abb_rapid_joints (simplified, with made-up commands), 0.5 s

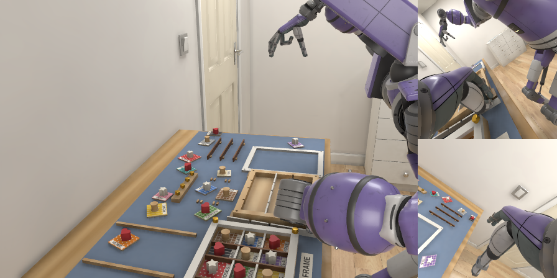R joints 39 97 33 105 97 -91 19, 417 -421 324, 0 0 -100, 100 0 0, 96, tips 15 -12 123, 23 106 124, 6 106 125, -9 40 66. L joints 107 96 -97 129 136 -55 -85, 289 213 38, -3 -30 -95, 6 95 -30, 1, tips 16 -40 122, 23 -56 124, 6 -56 124, -10 -40 65. Torso joints 369. Base. Camera 280 935 531, 29 -88 -37, -95 -30 -5
T_ROB_R: MoveAbsJ [38.6,97.4,32.6,104.7,97.0,-91.5,18.6], v10, fine, tool0;
T_ROB_R: g_MoveTo 96.0;
T_ROB_R: Set_thumb [15.0,-12.3,123.0];
T_ROB_R: Set_index [23.2,105.5,124.3];
T_ROB_R: Set_middle [5.9,106.3,125.3];
T_ROB_R: Set_ring [-9.5,39.9,66.4];
T_ROB_L: MoveAbsJ [107.1,95.5,-96.6,129.2,136.0,-55.2,-85.3], v10, fine, tool0;
T_ROB_L: g_MoveTo 0.9;
T_ROB_L: Set_thumb [15.7,-40.2,122.5];
T_ROB_L: Set_index [22.9,-55.6,124.3];
T_ROB_L: Set_middle [6.4,-56.4,123.7];
T_ROB_L: Set_ring [-10.1,-40.1,65.2];
Set_torso [369.3];
Set_base [0.0,0.0,0.0];

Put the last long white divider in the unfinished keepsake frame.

T_ROB_R: Set_thumb [14.9,-12.0,123.1];
T_ROB_R: Set_index [23.1,105.6,124.3];
T_ROB_R: Set_ring [-9.5,39.9,66.3];
T_ROB_L: MoveAbsJ [106.0,94.9,-97.5,128.4,135.7,-54.1,-86.9], v30, fine, tool0;
T_ROB_L: g_MoveTo 7.5;
T_ROB_L: Set_thumb [14.7,-35.2,124.7];
T_ROB_L: Set_index [23.9,-58.5,125.3];
T_ROB_L: Set_middle [6.3,-58.2,125.6];
T_ROB_L: Set_ring [-10.1,-40.3,66.1];
